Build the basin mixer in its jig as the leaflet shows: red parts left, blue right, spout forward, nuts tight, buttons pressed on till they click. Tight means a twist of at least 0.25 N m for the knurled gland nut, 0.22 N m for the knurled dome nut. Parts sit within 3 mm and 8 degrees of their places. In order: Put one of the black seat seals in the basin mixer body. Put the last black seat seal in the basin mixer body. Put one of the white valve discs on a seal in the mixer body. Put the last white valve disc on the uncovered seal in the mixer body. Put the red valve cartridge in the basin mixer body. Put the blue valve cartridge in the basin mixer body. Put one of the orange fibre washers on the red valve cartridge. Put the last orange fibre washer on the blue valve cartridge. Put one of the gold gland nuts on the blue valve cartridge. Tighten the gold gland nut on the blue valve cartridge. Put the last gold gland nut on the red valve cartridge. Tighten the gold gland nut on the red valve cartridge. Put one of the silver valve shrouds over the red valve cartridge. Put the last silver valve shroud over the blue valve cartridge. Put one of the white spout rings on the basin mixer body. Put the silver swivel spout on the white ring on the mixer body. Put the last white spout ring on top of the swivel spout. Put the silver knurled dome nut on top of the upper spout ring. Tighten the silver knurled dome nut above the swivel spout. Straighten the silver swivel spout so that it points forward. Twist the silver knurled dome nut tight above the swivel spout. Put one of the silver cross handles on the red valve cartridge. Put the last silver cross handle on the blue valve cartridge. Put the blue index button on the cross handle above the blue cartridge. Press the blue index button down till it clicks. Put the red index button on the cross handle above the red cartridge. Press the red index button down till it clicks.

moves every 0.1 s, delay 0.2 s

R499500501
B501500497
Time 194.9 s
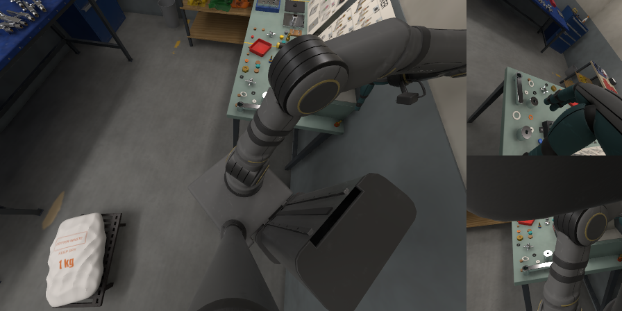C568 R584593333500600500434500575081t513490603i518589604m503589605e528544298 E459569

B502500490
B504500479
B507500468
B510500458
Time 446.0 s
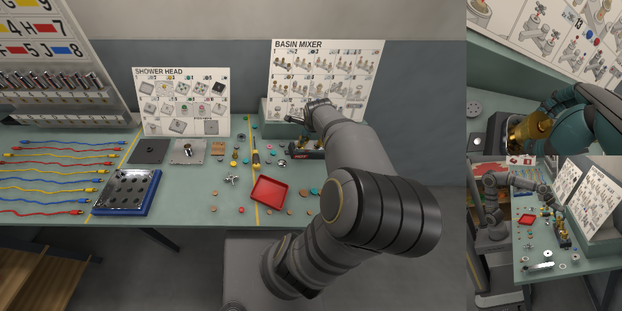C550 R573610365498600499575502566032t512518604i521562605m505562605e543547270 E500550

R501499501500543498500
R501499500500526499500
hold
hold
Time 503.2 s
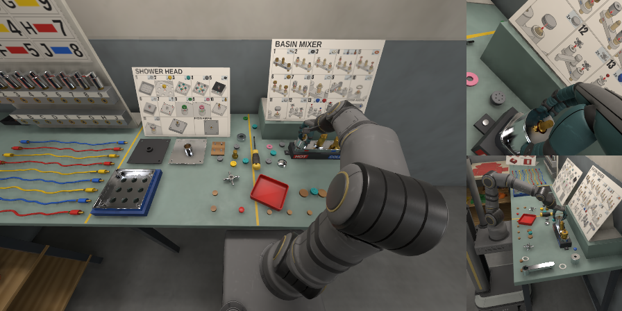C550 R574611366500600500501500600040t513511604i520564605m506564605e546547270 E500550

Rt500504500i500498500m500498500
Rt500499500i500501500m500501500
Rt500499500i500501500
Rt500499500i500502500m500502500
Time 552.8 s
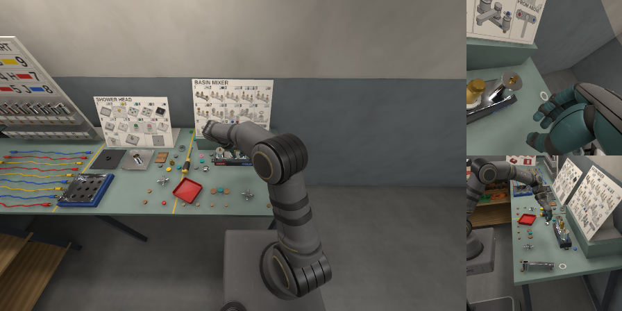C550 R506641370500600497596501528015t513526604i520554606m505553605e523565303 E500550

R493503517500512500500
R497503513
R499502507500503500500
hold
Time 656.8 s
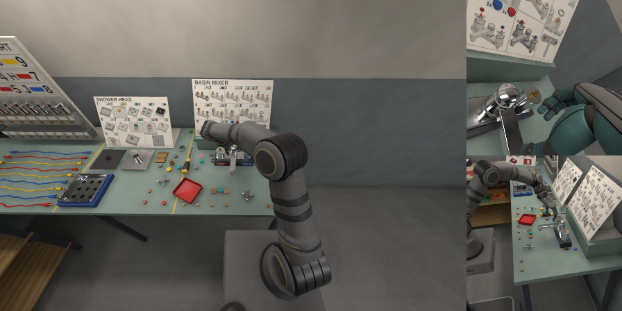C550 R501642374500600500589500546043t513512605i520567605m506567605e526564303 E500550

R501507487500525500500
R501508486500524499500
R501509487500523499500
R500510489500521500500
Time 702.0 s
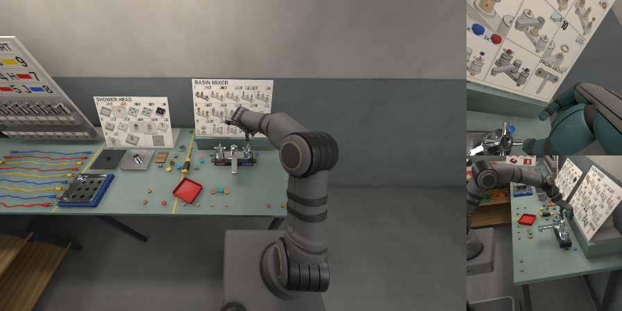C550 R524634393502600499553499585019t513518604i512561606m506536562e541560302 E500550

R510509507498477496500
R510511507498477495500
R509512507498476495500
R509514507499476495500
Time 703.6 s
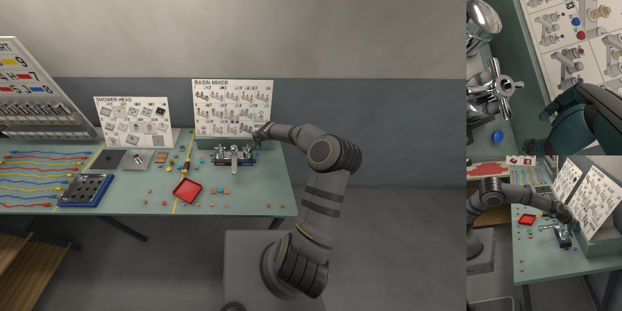C550 R536656402523597512454500589019t513518604i512561606m506536562e563573310 E500550

R503517501501494499500
hold
hold
hold
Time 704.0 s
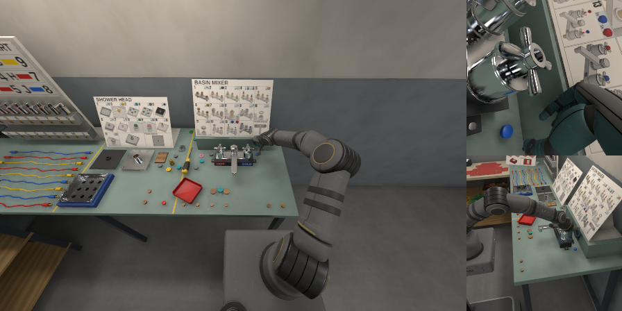C550 R537664403523596515443500582019t513518604i512561606m506536562e566578312 E500550

R500500500
hold
R500505500
R500516500e499508505
R500525501
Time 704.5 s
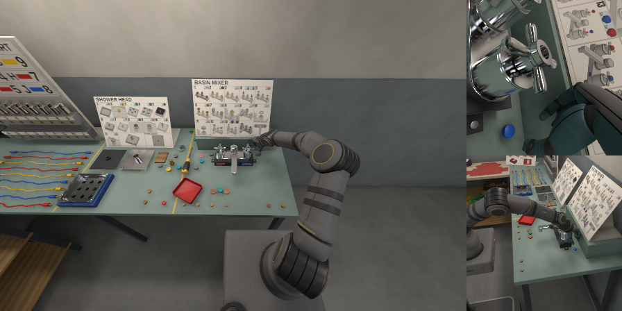C550 R537665403523596516443500582019t513518604i512561606m506536562e566578312 E500550

R500530501
R500529500
R500523500
R500516500
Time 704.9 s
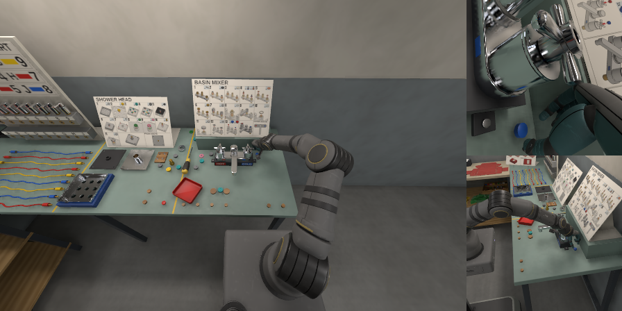C550 R537674403523596516443500582019t513518604i512561606m506536562e564582315 E500550

hold
hold
hold
hold
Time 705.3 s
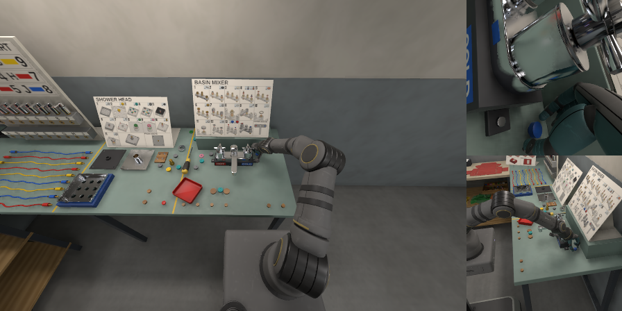C550 R537678403523596516443500582019t513518604i512561606m506536562e562583317 E500550

Rt500502500i500496500
Rt500504500i500494500
Rt500504500i500493499
Rt500504500i501493499
Rt500503500i501494500
Rt499503500
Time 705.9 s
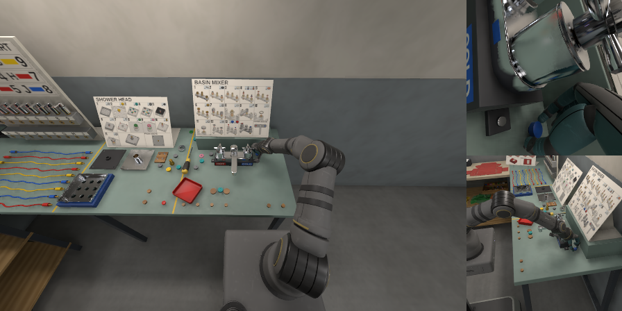C550 R537678403523596516443500582012t513521604i513555605m506536562e562583317 E500550

Rt499504500i500496500
Rt500502500i500498499
R501500500t501506498i501494497m500500498
Rt502510497i502490496m500500497
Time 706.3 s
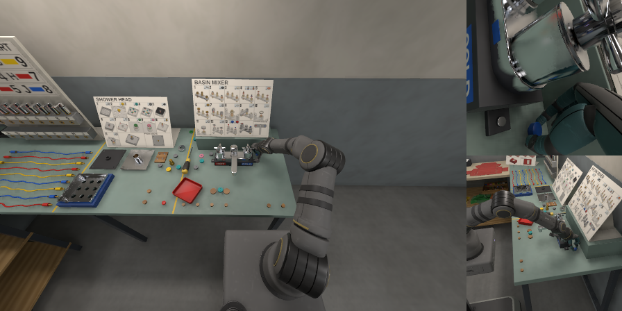C550 R537678403523596516443500582008t512523605i513551606m506536562e562583317 E500550

hold
Rm500500497
R500499500m500500497
R500496500
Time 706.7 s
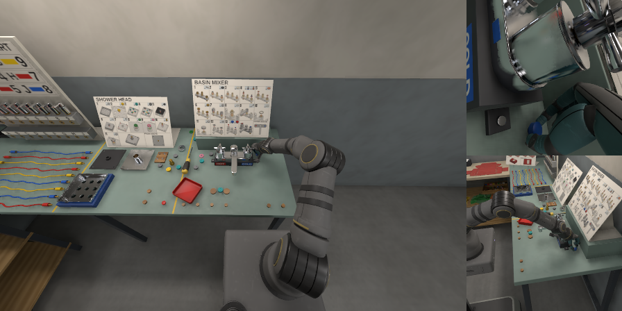C550 R537678403523596516443500582007t513524604i514550605m506536559e562583317 E500550

R500492500m500500497
R501488500
R500485500
R500483500m500501498
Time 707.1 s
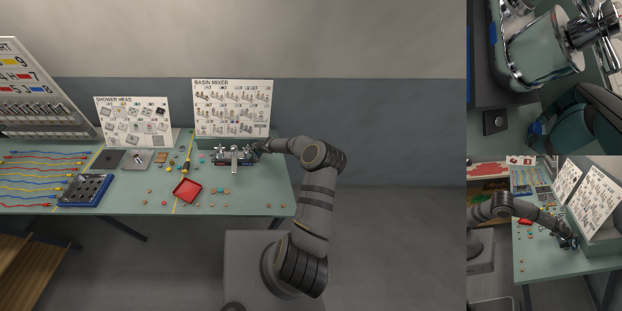C550 R537676403523596516443500582007t513524604i514550605m506536555e563583316 E500550

R500482500
R500487499
R500492500
R501497500
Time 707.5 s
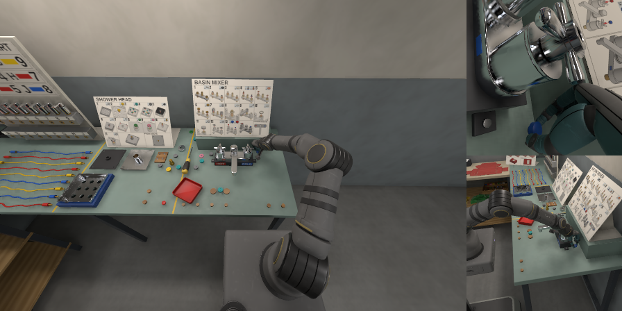C550 R537671403523596516443500582007t513524604i514550605m506537553e565581314 E500550

hold
hold
hold
R500489500
R499477499500501500500
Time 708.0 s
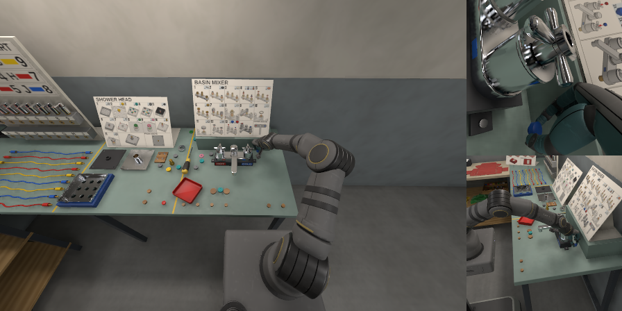C550 R537670403523596516443500582007t513524604i514550605m506537553e565581314 E500550

R497461498500504500500
R494451495500507500500
R489446493500512500500
R484446490500516499500e475465480
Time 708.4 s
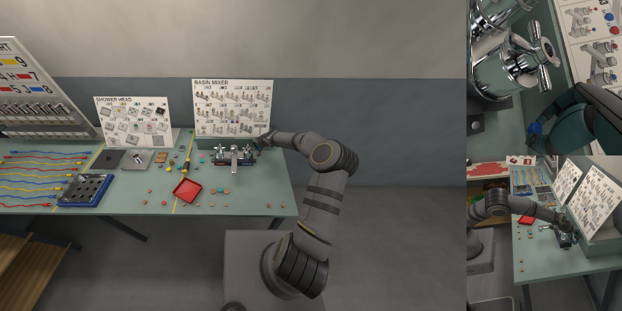C550 R537662403523596515445500584007t513524604i514550605m506537553e564575310 E500550

R480453488500520499500
R478462486500523499500
R478473486500524499500
R477481486500525499500
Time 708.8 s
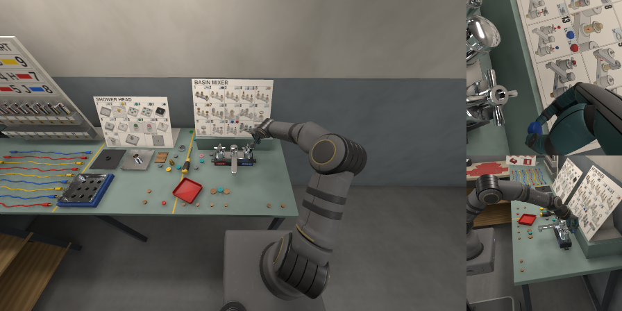C550 R532645399526596511461500592007t513524604i514550605m506537553e555564304 E500550

R479490487500523499500
R481496489500521499500
R486504491500516499500
R490508494500511499500
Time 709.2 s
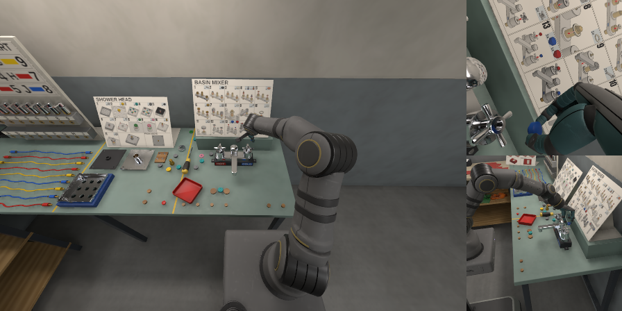C550 R524639394529596503488500599007t513524604i514550605m506537553e546561302 E500550

R495508496
hold
hold
hold
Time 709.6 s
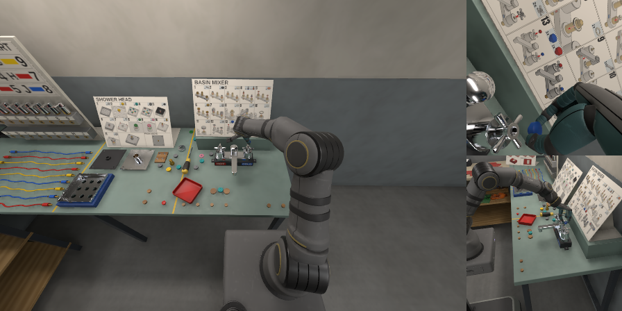C550 R521641392530595500500500600007t513524604i514550605m506537553e542561303 E500550

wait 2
R501506500500500501500
R501513500501500502500
R501517500
R501516500
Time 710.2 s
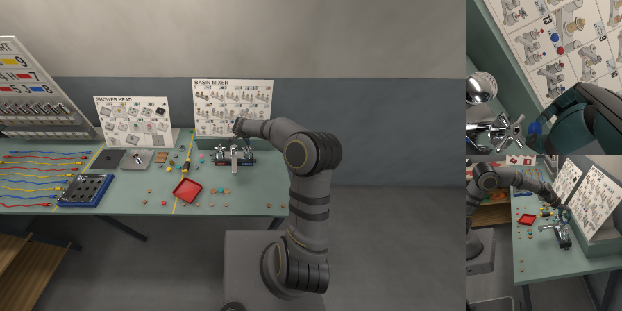C550 R521642392530596500501500600007t513524604i514550605m506537553e542562304 E500550

R501512500501500501500
R501509500t502510498i501492498m500500499
R501506500
hold
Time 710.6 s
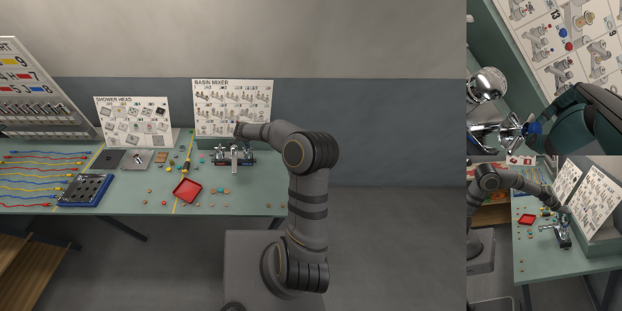C550 R521647392528596501501499600007t513524604i514550605m506537553e542563305 E500550

hold
hold
Rt500505499i500495499
Rt500499500i500499500
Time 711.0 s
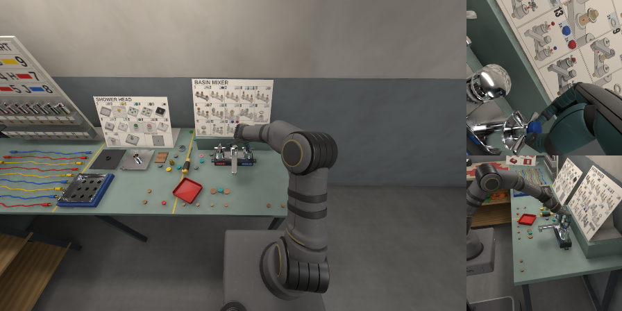C550 R521649392528596501501499600007t514525604i514551605m506537553e542563305 E500550

Ri500501500
Rt500498500i500502500
Rt500498500i500502500
Rt500497500i500503500
